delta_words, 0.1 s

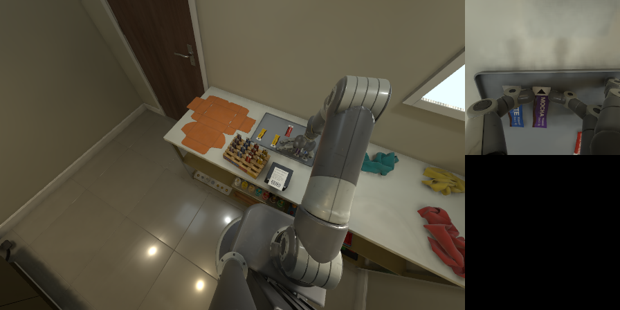R 405 849 491, -1 100 0, -85 -1 53, 23, tips 0 -26 158, 30 117 163, 0 20 160, -30 117 163. Base. Camera 1658, 0 87 50, 100 0 0

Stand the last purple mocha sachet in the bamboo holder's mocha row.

R right 1 up 13 near 1 tipaway 0 close 4t500501499i500497503m500498499r500495503 B500500500
